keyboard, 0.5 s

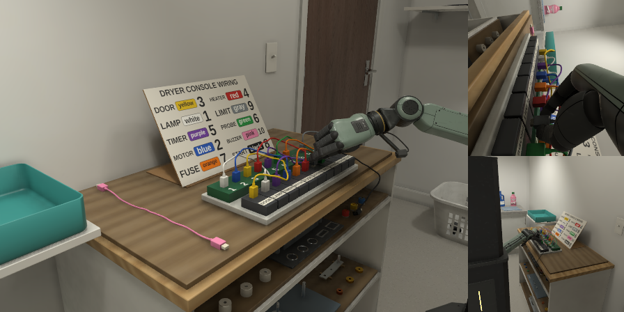R 222 337 983, -68 63 38, -66 -28 -70, 2, tips 16 41 148, 21 71 150, 8 54 76, -13 51 67. Base. Camera 1267, 0 32 95, 100 0 0

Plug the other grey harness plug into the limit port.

> f6 k2 e1 j2 x2
